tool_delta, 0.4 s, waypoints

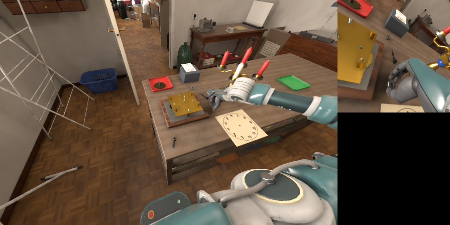R 250 462 432, 0 100 0, -1 0 100, 18, tips 15 28 124, 23 61 125, 6 61 125, -10 43 56, -22 42 51. Base. Head -20 50. Camera 1356, 0 77 64, 100 0 0

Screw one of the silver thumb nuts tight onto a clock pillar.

R508497486499500494485t500512497i499495498m500494498r499500500l501500500 B500500500
